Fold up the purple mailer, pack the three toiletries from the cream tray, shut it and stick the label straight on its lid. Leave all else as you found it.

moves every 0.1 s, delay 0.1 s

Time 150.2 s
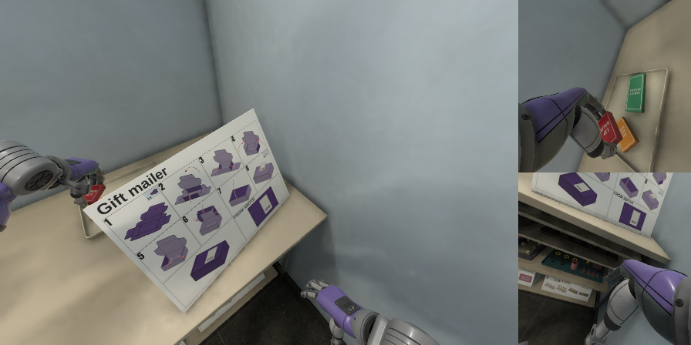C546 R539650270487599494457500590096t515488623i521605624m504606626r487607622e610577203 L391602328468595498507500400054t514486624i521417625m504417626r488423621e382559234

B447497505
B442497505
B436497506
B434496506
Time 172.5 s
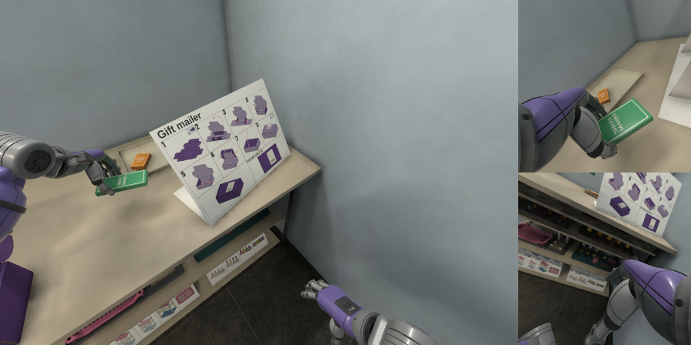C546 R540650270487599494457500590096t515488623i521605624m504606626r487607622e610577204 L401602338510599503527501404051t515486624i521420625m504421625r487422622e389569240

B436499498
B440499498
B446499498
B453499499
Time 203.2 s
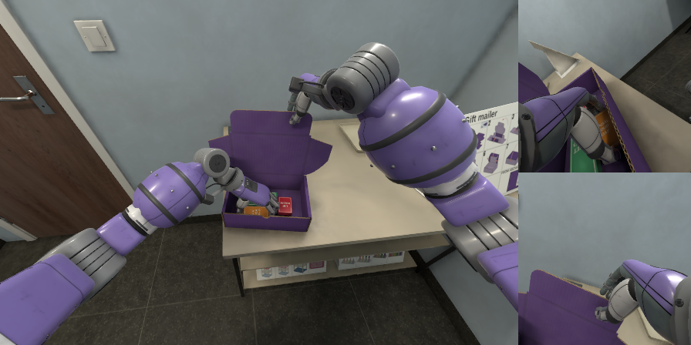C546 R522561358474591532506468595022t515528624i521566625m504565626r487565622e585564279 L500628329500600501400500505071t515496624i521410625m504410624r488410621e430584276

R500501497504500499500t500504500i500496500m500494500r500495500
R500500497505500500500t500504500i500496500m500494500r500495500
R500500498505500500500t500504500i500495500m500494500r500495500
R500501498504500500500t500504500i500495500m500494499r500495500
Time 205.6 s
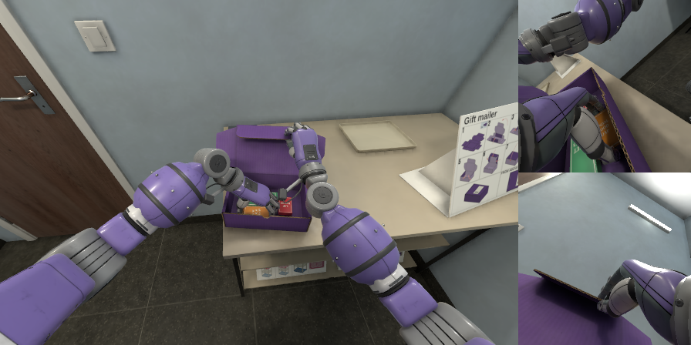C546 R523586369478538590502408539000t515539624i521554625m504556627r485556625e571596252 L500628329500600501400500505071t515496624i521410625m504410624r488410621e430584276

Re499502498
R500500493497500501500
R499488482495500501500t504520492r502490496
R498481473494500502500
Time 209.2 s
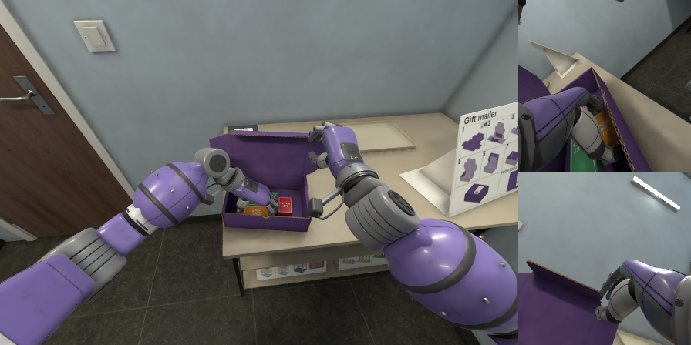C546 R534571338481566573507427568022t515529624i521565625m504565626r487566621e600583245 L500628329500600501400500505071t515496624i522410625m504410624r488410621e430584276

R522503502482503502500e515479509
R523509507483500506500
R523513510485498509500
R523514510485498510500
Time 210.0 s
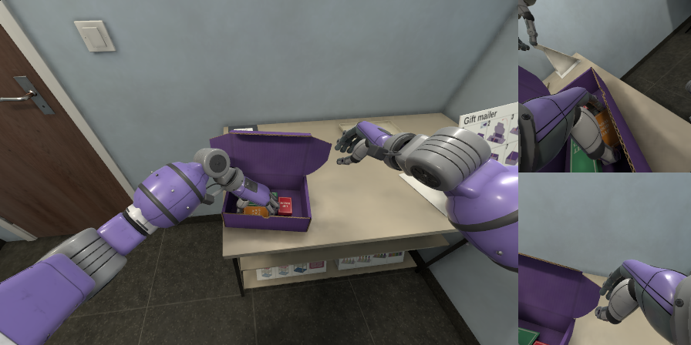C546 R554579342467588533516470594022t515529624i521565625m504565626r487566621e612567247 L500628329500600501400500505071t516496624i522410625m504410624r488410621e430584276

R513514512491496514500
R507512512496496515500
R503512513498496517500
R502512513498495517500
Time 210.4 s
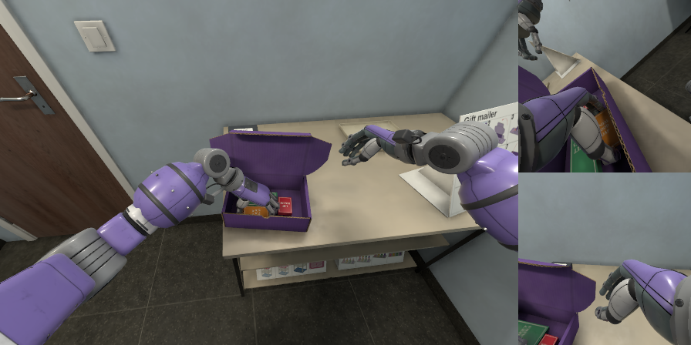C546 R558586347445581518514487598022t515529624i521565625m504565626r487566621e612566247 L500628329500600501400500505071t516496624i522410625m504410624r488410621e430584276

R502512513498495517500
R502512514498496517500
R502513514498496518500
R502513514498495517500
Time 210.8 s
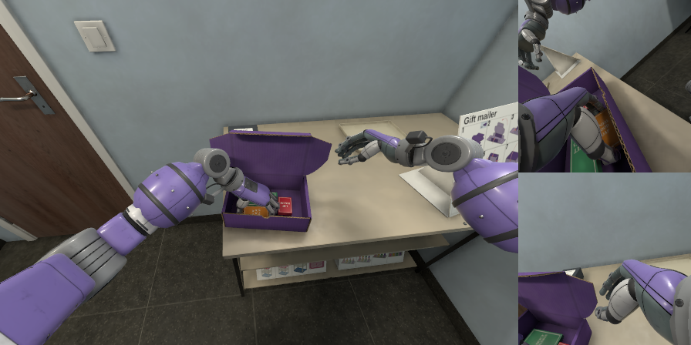C546 R558590353425565511509494599022t515529624i521565625m504565626r487566621e607571251 L500628329500600501400500505071t516496624i522410625m504410624r488410621e430584276

R501510509498496512500
R500504504499499506500
hold
hold
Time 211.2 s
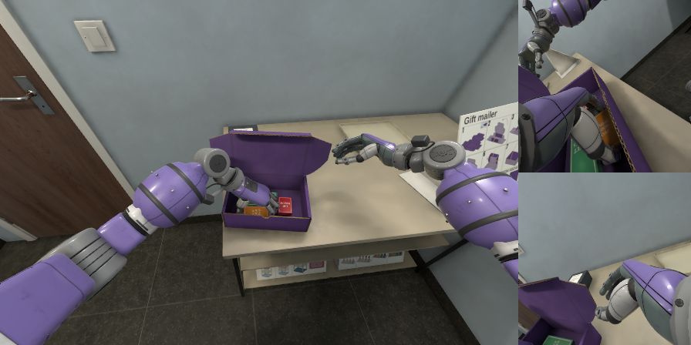C546 R559593356415553507506497600022t515529624i521565625m504565626r487566621e603574254 L500628329500600501400500505071t516496624i522410625m504410624r488410621e430584276

R498501502499500500500i500501500m500499499
R493501507493500500500t500501500r500498500
R485501511487501501500t501507498i500498499m500498499
R472501509490504500500t500501500i500499500m500499500e496493514
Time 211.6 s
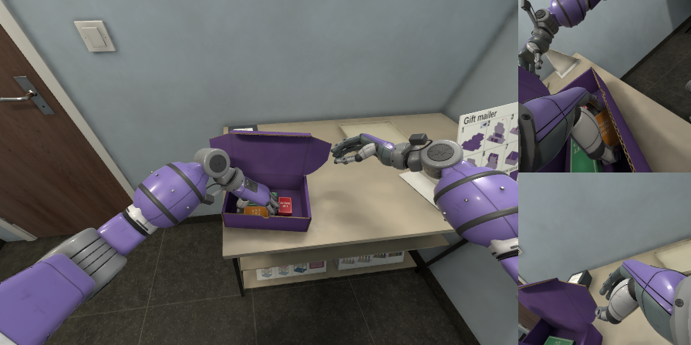C546 R557593357415553505506501600022t515529624i521566625m504564625r487566621e602573256 L500628329500600501400500505071t516496624i522410625m504410624r488410621e430584276

R463501505496507499500t500503499m500500501
R462501502499512498500t500505499i500498500m500499500
R467501502500516498500t501507498i500497499
R479499500501518499500t501507498i499496499m500498499
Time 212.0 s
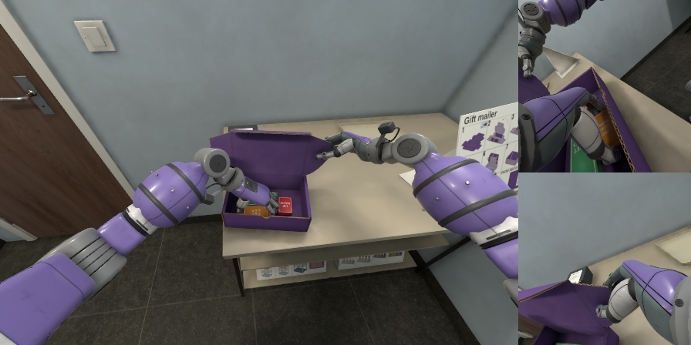C546 R543593359416554508517511598016t515533623i521565625m504564625r487564621e600572259 L500628329500600501400500505071t516496624i522410625m504410624r488410621e430584276

R492499497500519499500t501506498i499497499m500498499r500496500
R499500496500519498500t501505499i500497500
R500500497500519498500t500504499i500498500m500498500
R501500497500519498500r500498500
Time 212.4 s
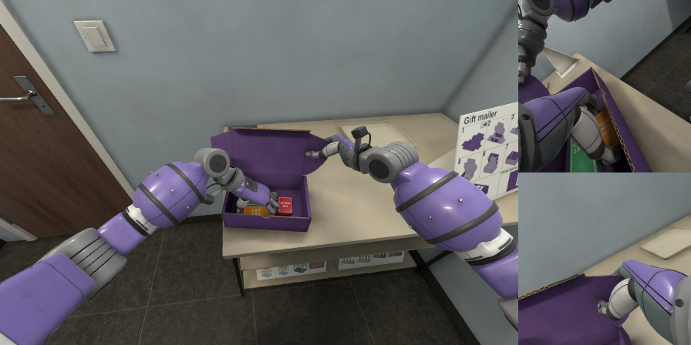C546 R538593359423556531542509590006t516540621i520561624m504561624r487561621e598577256 L500628329500600501400500505071t516496624i522410625m504410624r488410621e430584276

R501500497500519498500t500502500r500498500
R501501497500519498500t500500501i500501500
R500501497500519498500t500499501i500502501
R499501497500519498500t500499500i500503501m500501500
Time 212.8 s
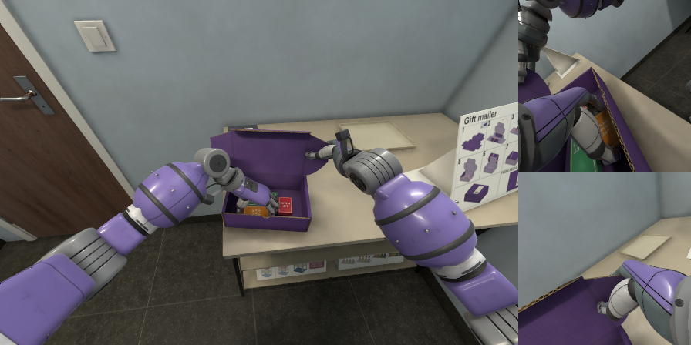C546 R539593358436558551566508575008t515537623i521560624m504560624r487559622e590586253 L500628329500600501400500505071t516496624i522410625m504410624r488410621e430584276

R499501497500520498500t500499500m500501501
R498501496500519498500r500501500
R497501496500519498500t501500500e474508506
R497501497500519498500m500501500
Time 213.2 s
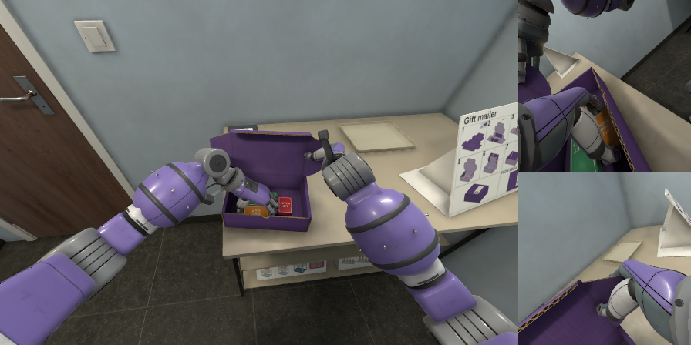C546 R539592357457559568586506550014t515534624i521563625m504561625r487560622e576593254 L500628329500600501400500505071t516496624i522410625m504410624r488410621e430584276

R497501498500517498500
R498501499499511498500t500501500i500501500
Rt500501500
hold
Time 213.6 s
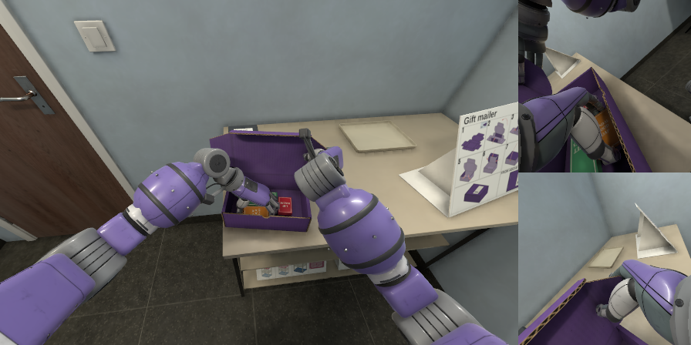C546 R539592356472560575595504532016t515532624i521564625m504562625r487561622e569594256 L500628329500600501400500505071t516496624i522410625m504410624r488410621e430584276

R499502501500500500500
Rt500501500
R500501501500499500500
R501502503500492500500t501500500
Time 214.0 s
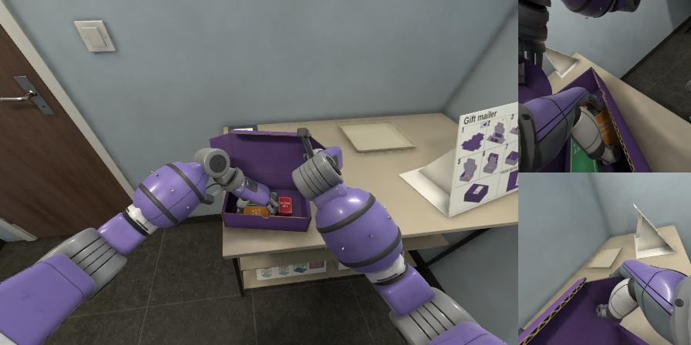C546 R539592356472560575595504532016t515532624i521565625m504562625r487561622e569594257 L500628329500600501400500505071t516496624i522410625m504410624r488410621e430584276

R503502505500485501500t500499500i500501500r500501500
R504501506500482502500t500498500i500502500m500502500r500502500
R504501506500482502500t500498500i500502500m500503500r500503500e529491495
R504501506500482502500t500497500i500503500m500503500r500503500e531488496
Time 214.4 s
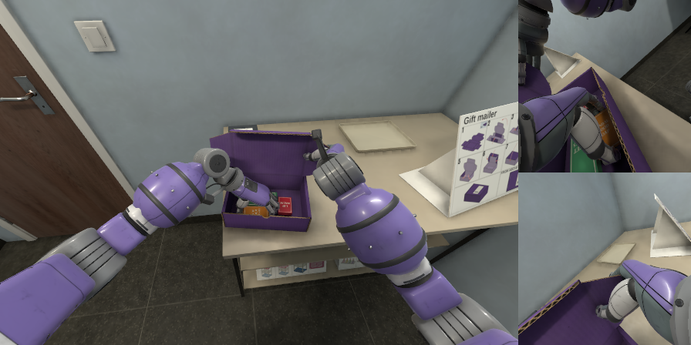C546 R539593358456560567585506552019t515530624i521566625m504563625r487562622e576593255 L500628329500600501400500505071t516496624i522410625m504410624r488410621e430584276

R507501505500482502500t500493500i500506500m500507500r500507500
R512500501501481502500t500486500i500512500m500511500r500513500
R517500497501481502500t500487500i500511500m500512500r500514500
R519501496500481501500t500492500i500505500
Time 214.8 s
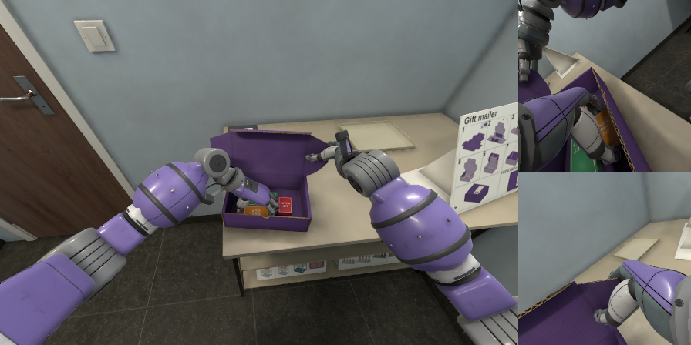C546 R542593358437558552568507573039t515520624i521576625m504573625r487573622e590587252 L500628329500600501400500505071t516496624i522410625m504410624r488410621e430584276

R519500496499482500500
R521499497497482498500
R521499497496483495500
R521499498497483494500
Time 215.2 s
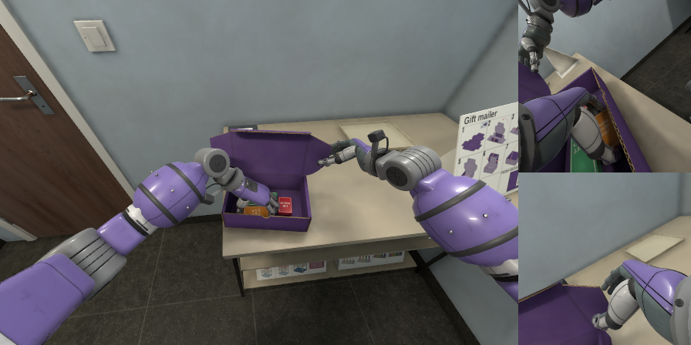C546 R550593356427560532546509588048t515515624i521578625m504578625r487579622e604576250 L500628329500600501400500505071t516496624i522410625m504410624r488410621e430584276

R519500499498482495500
R515502505501483500500
R511504512505484505500
R510505516507484507500
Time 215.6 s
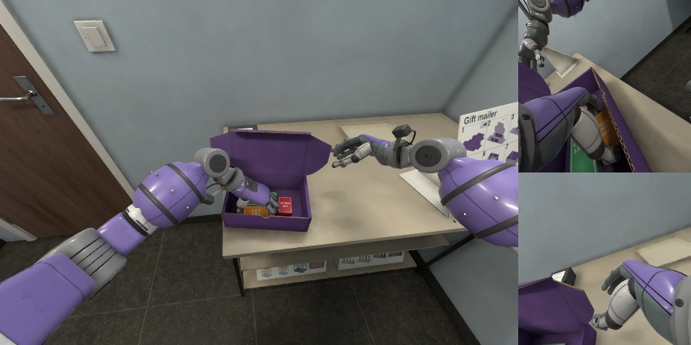C546 R558594356424563513523508597048t515515624i521578625m504578625r487579622e609567253 L500628329500600501400500505071t516496624i522410625m504410624r488410621e430584276

R508504517508486508500
R500503518506491512500
R491504518503497514500
R478504512502500511500
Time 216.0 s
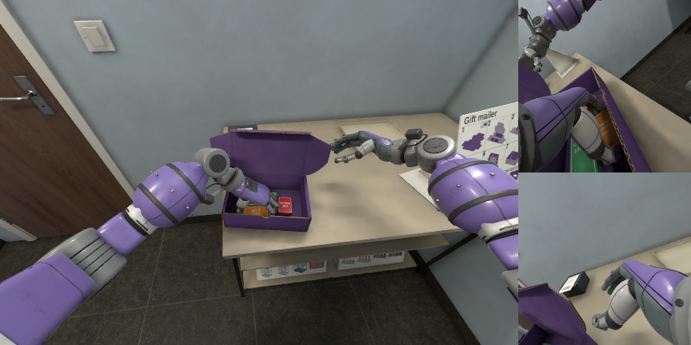C546 R559595363413549505506500600048t515515624i521578625m504578625r487579622e600571261 L499628329500600501400500505071t516496624i522410625m504410624r488410621e430584276

R470505501501500505500
R475505487
R485503477e515506477
R489503474
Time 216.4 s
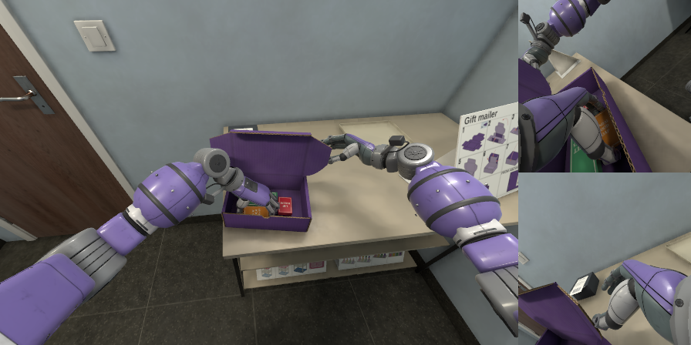C546 R549596361410543505506500600047t514516624i521578625m504578625r487579622e595576262 L500628329500600501400500505071t516496624i522410625m504410624r488410621e430584276

R486503477t501499500
R479500486t502498500
R473496497t502496500
R472494506t503495501
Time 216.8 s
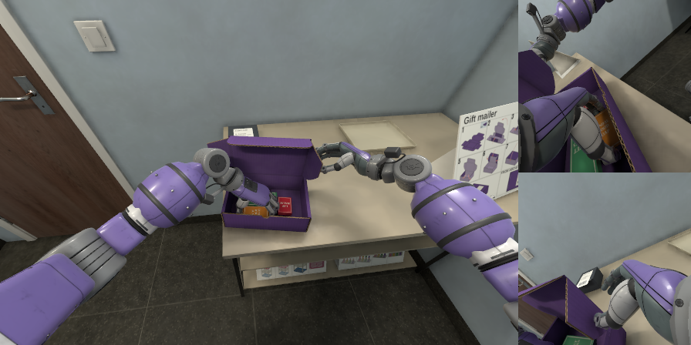C546 R540596354410543505506500600046t513518624i521578625m504578625r487579622e599577254 L499628329500600501400500505071t516496624i522410625m504410624r488410621e430584276

R474494510
R483496508t504496501
hold
Rt503500500
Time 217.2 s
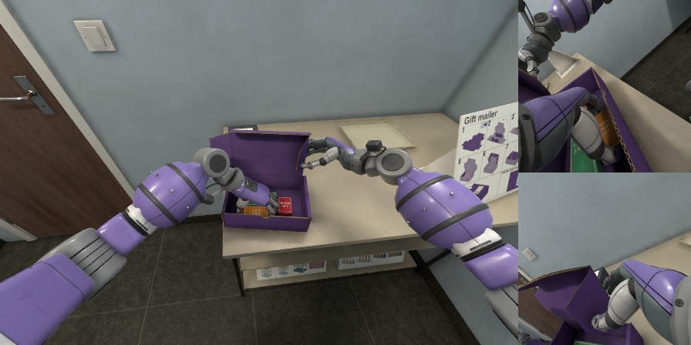C546 R533594356410543505505500600051t515513625i521578625m504578625r487579622e597577258 L500628329500600501400500505071t516496624i522410625m504410624r488410621e430584276

Rt502501500
Rt502502500
hold
R499500501t500503500i500497500m500497500r500496500
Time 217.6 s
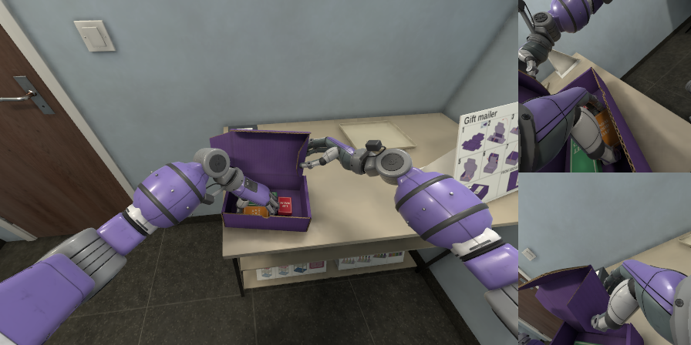C546 R533594356410543505505500600050t516513625i521578625m504578625r487579622e597577258 L499628329500600501400500505071t516496624i522410625m504410624r488410621e430584276

R497501502t500509500i500491500m500491500r500491500
R494501502t499512500i500488500m500488500r500488500
R492501502t500508500i500488500m500488500r500487500
R492501502t499496500i500488500m500488500r500488500
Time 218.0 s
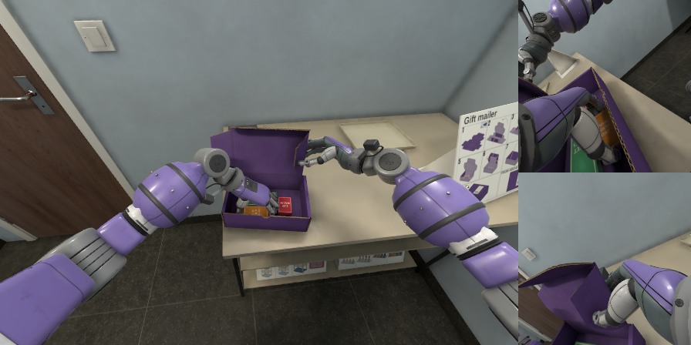C546 R532594357410543505505500600033t515521625i521569625m504568625r487569622e596577259 L499628329500600501400500505071t516496624i522410625m504410624r488410621e430584276

R493501502t500507498i500498499m500501499r500497500
R494500502t501509498i500502499
R495500502t502515498i500500499m500502499r500499500
Rt502509499i500496499m500498500
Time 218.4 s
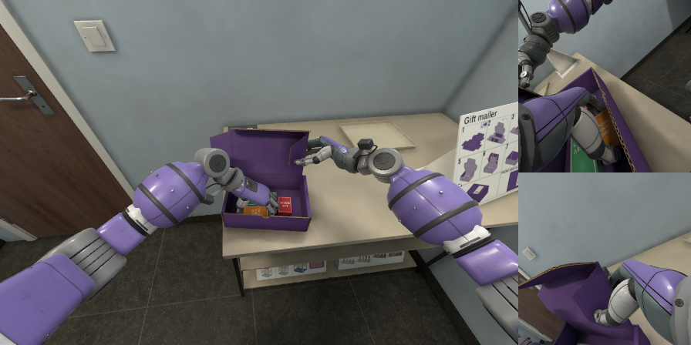C546 R529594357410543505505500600027t514525624i521567625m504566624r487563622e595577260 L499628329500600501400500505071t516496624i521410625m504410624r488410621e430584276

R498500501i500494499
R498500501i500493498m500498500
R498500501t501506499i500493499r500499500
R498500501t502508499m500498500
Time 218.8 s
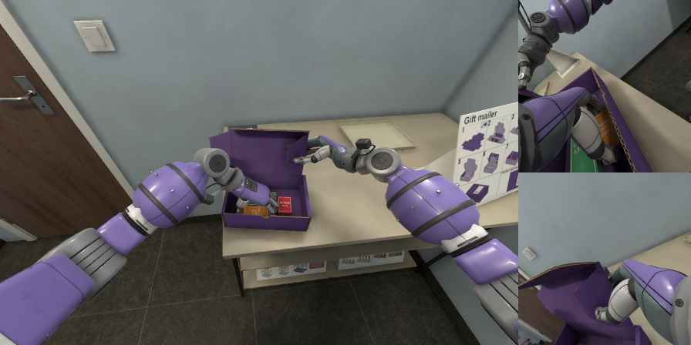C546 R529594358410543505505500600020t515528624i521563624m504563624r487560622e594578260 L499628329500600501400500504071t516496624i521410625m504410624r488411621e430584276

Rt502509498i500495499m500498500r500499500
Rt502510497i500493498m500497499r500498500
Rt501510497i500492498m500497499r500497500
Rt501510498i499492498m500497500
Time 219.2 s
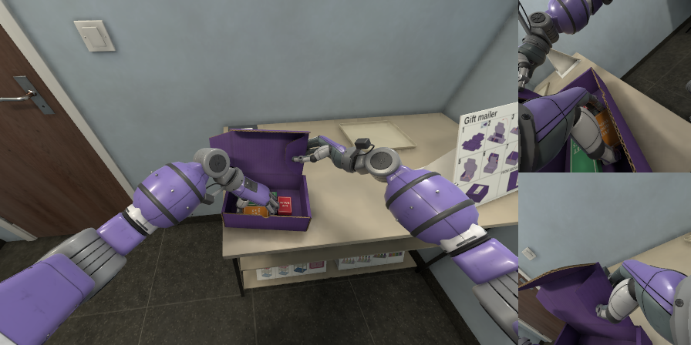C546 R528594358410543505506500600012t516533623i521560624m504560624r487559622e594578260 L499628329500600501400500504071t516496624i521410625m504410624r488410621e430584276

Rt501509498i499493498
Rt501510498i500492498m500497500r500499500
Rt501509497i500492497m500497499r500498500
Ri500492498r500497500 Lt499478499m499505499r501504500
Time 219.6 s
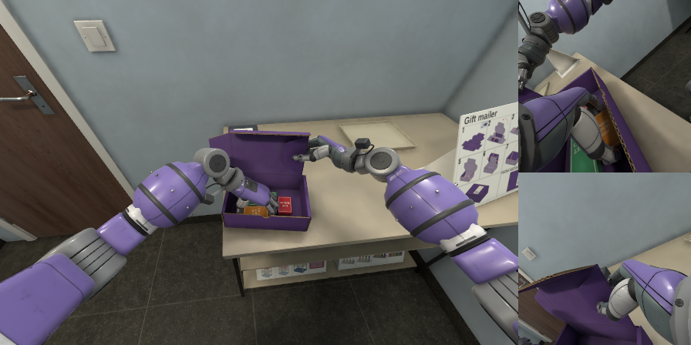C546 R528594358410543505506500600004t516538623i521557624m504557624r487556622e594578260 L499628329500600501400500505071t516496624i521410625m504410624r488410621e430584276

R501500500t500505499i500495499m500499500r500499500
R503500500t500501500i500499500m500501500r500501500
R505500500t500499500i500501500m500502500r500503500
R505501499t500499499i500502499m500503500r500503500
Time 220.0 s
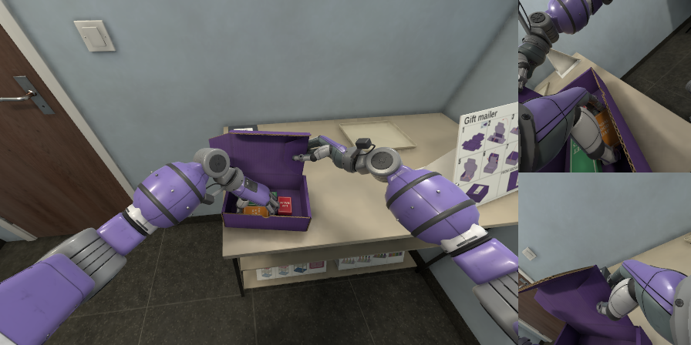C546 R529594358410543505505500600005t516537623i521557625m504557624r487555622e594578260 L500628329500600501400500505071t516496624i521410625m503410624r488411621e430584276

R505501499t500499499i500502499m500503500r500504500
R505501499t500499499i500501499m500503500r500504500
R505500499t499493500i499507500m500509500r500509500
R506500499t499484501i499515500m500514501r500517500
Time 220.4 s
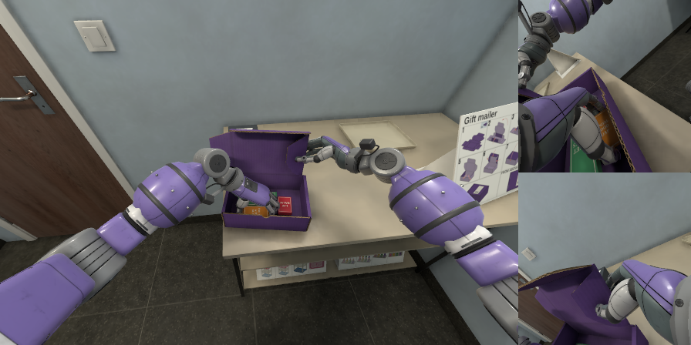C546 R531594357410543505506500600015t516532623i521562624m504561624r487560622e595578259 L500628329500600501400500504071t516496624i521410625m503410624r488411621e430584276

R507500499t499477500i499523500m500517501r501514500
R508500499t499476500i500516501m500514501r500515499
R510500499t499482499i501506500
R513501498t500495500i501499500r500506500
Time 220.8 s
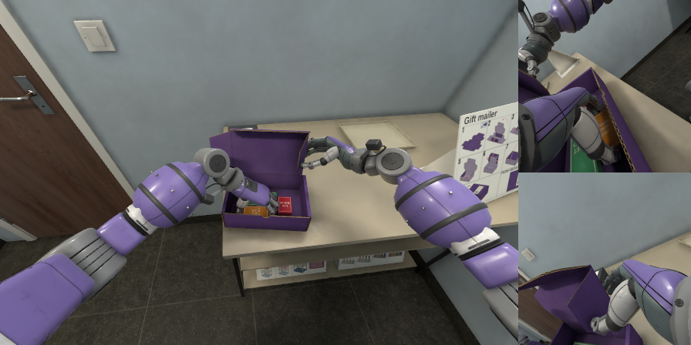C546 R534594357410543505505500600060t515507624i520584625m504580625r487579622e596577258 L499628329500600501400500504071t516496624i521410625m503410624r488411621e430584276

R518501496499501499500t500505501
R525502492499501496500t500508501
R524503486499501492500t500507500
R512505480498501487500t500504500e525482486
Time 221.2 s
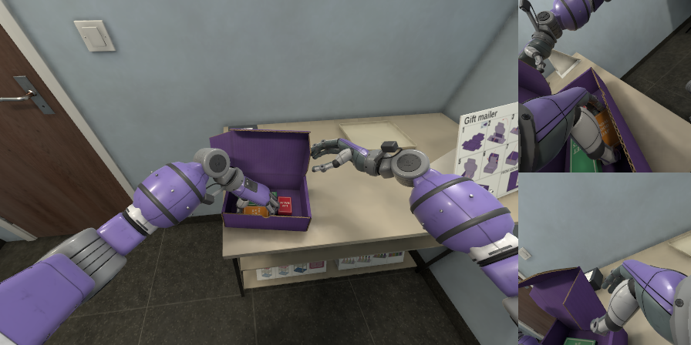C546 R543595354412546506507500600058t515509624i521582625m504582625r488583622e600576255 L500628329500600501400500504071t516496624i521410625m503410624r488411621e430584276

R501506475496501483500e525478487
R497507473496501481500
R497508473496501481500
R497508473496501481500
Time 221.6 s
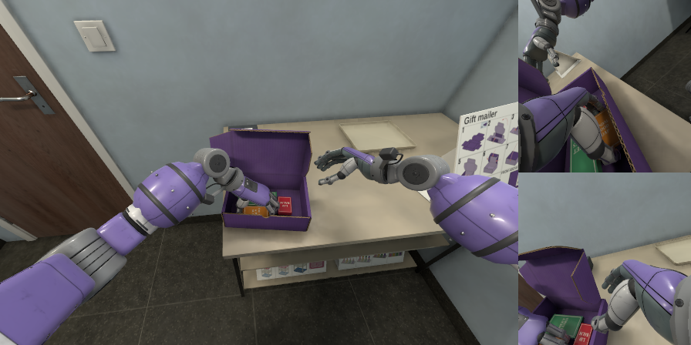C546 R545599343426568505509503600055t515512624i521582625m504582625r488583622e610568249 L500628329500600501400500505071t516496624i521410625m503410624r488411621e430584276

R495509478497501484500
R489514485498501489500
R484518493499501494500
R484520499
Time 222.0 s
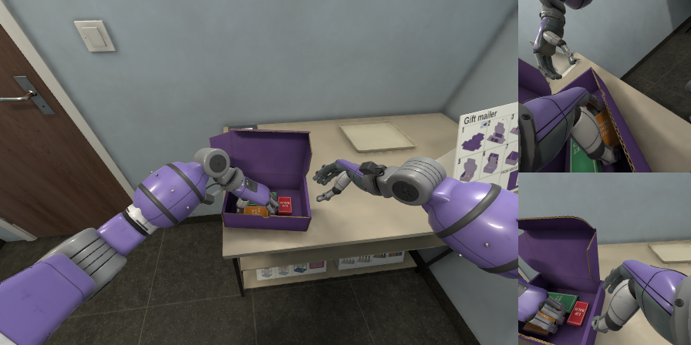C546 R541605335442582504512504599055t515512624i521582625m504582625r488583622e611569247 L500628329500600501400500504071t515496624i521410625m503410624r488411621e430584276

R488519501 Lm501506500r500504500
R494518500
R499514500
hold
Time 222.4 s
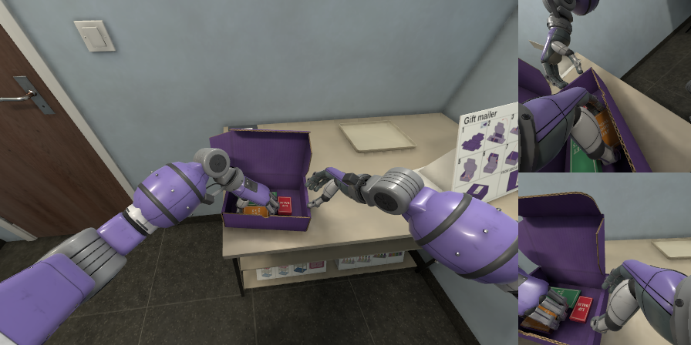C546 R538610335442582504512504599056t517511624i521582625m504582625r488583622e608572248 L499628329500600501400500504071t515496624i521410625m504410624r488411621e430584276

hold
Rt496501501i499500501
Rt495502501
Lt499487500i500506500m500503500r500502500
Rt494502500 L499502500t500498500i500501500m500501500r500501500
L499500500t500501500i500499500m500499500r500499500
Rt493502500 L499499500t500501500i500499500m500498500r500498500
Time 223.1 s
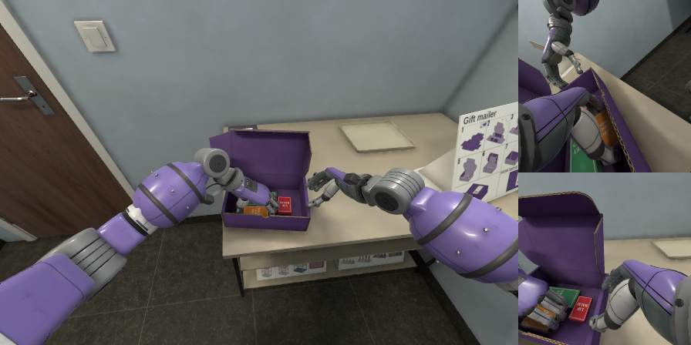C546 R539610335442581504512504599056t518511625i521582626m504582625r488583622e608572248 L499628329500600501400500504072t515497624i521410625m504410624r488410621e430584276

Ri500501500 L500497500t500501500i500498500m500498500r500497500
Rt492503499 L500491501t500502500i500497500m500497500r500497500
Ri500502500 L500482501t500505500i500495500m500495500r500494500
Rt491503499 L500471501t500504500m500496501
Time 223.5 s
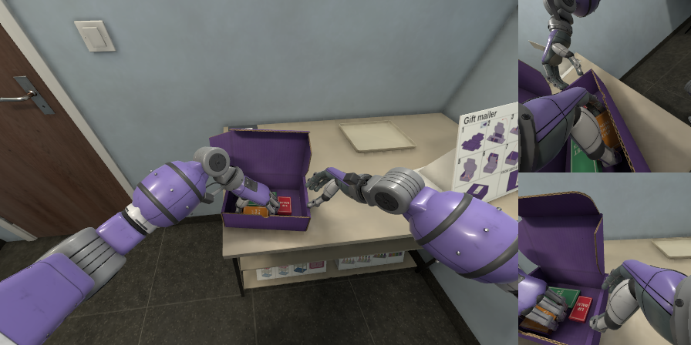C546 R538610335442581504512504599056t518511625i521582626m504582625r488583622e608572248 L499626329500600500400500505077t515499624i521408625m504408624r488407621e430583276

L500461501r500497500
Rt490503500 L500452501
L500457501t500499500
Rt490503500 L499475501
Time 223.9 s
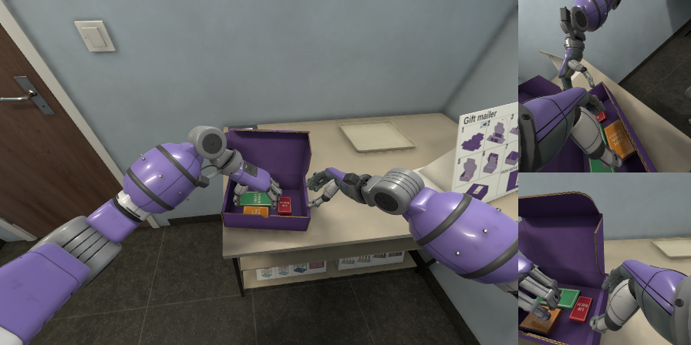C546 R538610335442581504513504599056t517511624i521582625m504582625r488583622e608572248 L499607329500600501400500505085t515503624i521404625m504403625r487403621e428577281

Rt489503499
hold
hold
Rt489504499i500502500
Rt488504499
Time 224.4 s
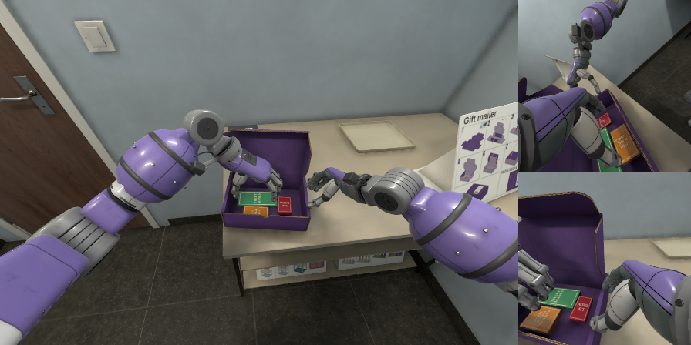C546 R538610335442581504513504599056t517511624i521582625m504582625r488583622e608572248 L499604328500600500400499505084t515502624i521404625m504404625r487403621e428577282

L501501503
R499511499t488504499
Rt488504499i501502500 L501501502
hold
Rt487504499
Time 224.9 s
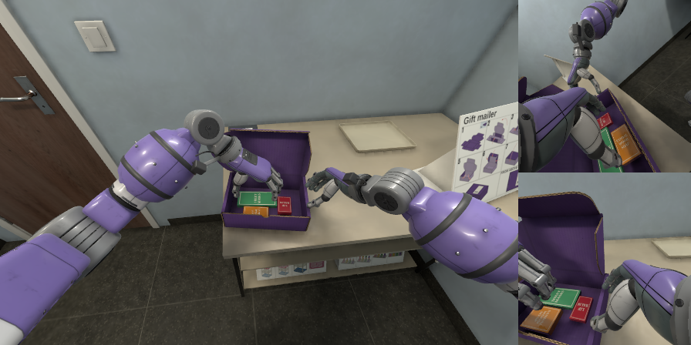C546 R538610335442581504513505599056t516511624i520583625m504582625r488583622e608572248 L500604329500600500400500505084t515502624i521404625m504404625r487403621e428577282

Lt500497500i500502500m500501500r500502500
Ri501501500 L495499503498495499500t500492500i500508500m500507500r500508500
L489498505495488497500t500487500i500513500m500512500r500513500
Rt486504499 L485498505494484495500t500487500i500513500m500512500r500513500
L484498505494483495500t500488500i500513500m500512500r500512500
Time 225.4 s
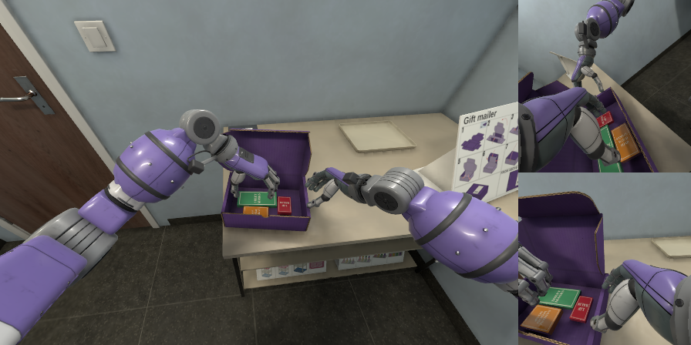C546 R538610335442581503513505599056t516511624i521583625m504582625r488583622e608572248 L497603330502600497400502496069t515495624i521412625m504410625r488411621e426577281

L484498506493483495500t500489500i500512500m500512500r500512500
L484498506493484496500t500490500i500512500m500512500r500512500
Ri500499500 L484498505493483496500t500491500i500512500m500512500r500512500
Rt487504498 L484498505493483495500t500491500i500505500m500511500r500510500
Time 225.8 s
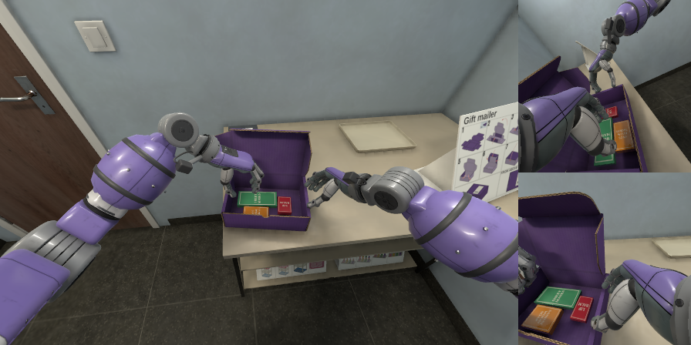C546 R538610335442581503512505599056t515511625i521583625m504582625r488583622e608572248 L491602331511599489405507471039t515480624i521428625m504426625r488426621e421578276

L484498505494483495500t500492500i500505500m500505500r500504500
L484498505494483496500t500497500m500504500r500503500
L485498505493483496500t500497500r500501500
Ri499499501 L485498505493484496500t500496499i500503499m500503499
